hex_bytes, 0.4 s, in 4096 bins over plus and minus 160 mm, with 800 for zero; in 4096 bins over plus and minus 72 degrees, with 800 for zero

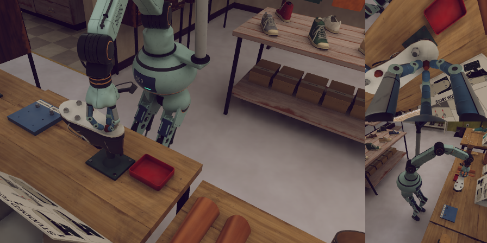R -198 578 705, 1 100 1, -13 1 -99, 18, tips 0 -17 147, 15 8 147, -14 8 147. Base. Camera 1561, 4 61 79, 100 -6 0

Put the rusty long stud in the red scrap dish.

8037FE802802805DBBE0F800800800800800800800800800800800800
